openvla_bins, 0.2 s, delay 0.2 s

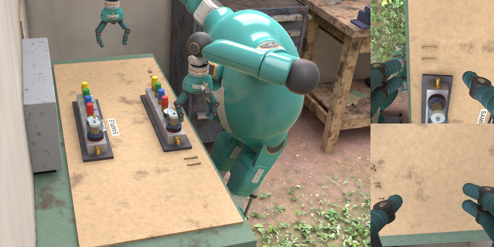R -291 -327 2000, -5 85 52, -97 9 -24, 74, tips 0 -46 145, 12 45 146, -12 45 147. L 32 -23 1531, -5 85 52, -96 11 -26, 75, tips 0 47 146, 12 -46 147, -12 -45 147. Base. Camera 973, 5 -85 -52

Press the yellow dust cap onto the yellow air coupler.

done
